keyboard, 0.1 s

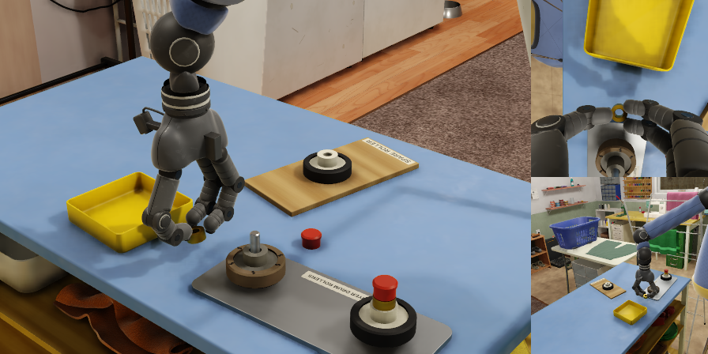R -106 612 1009, 0 100 0, 61 0 79, 15, tips 0 -22 159, 15 15 160, -15 17 160. Base. Camera 654, -1 47 88, 100 2 0

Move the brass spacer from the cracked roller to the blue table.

> f9 x15
